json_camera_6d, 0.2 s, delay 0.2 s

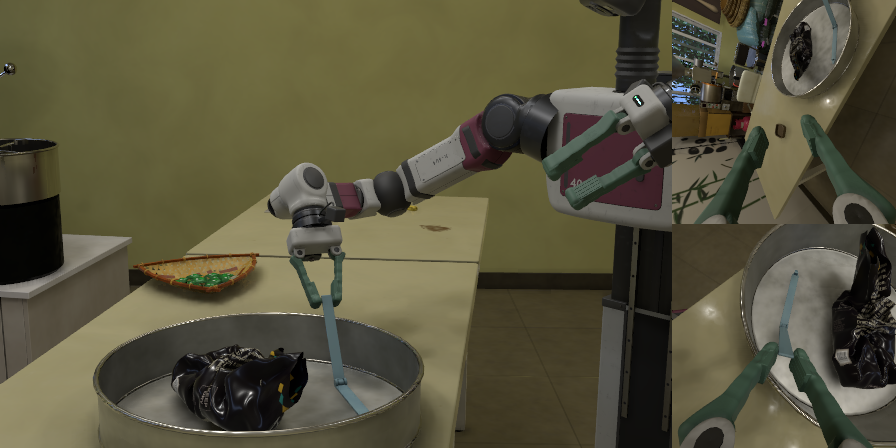R -18 122 1497, 18 90 -40, -96 7 -28, 16. L 259 -49 1006, -79 53 30, 59 54 60, 42. Camera 567, -1 -98 -21
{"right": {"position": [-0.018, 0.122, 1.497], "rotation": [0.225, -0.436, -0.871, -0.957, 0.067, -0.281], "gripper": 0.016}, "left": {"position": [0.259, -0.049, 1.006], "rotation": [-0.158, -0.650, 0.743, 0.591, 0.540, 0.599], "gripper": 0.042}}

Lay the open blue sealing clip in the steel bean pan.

{"right": {"position": [-0.018, 0.122, 1.497], "rotation": [0.225, -0.436, -0.871, -0.958, 0.067, -0.281], "gripper": 0.050}, "left": {"position": [0.259, -0.049, 1.006], "rotation": [-0.159, -0.651, 0.742, 0.590, 0.541, 0.600], "gripper": 0.042}}
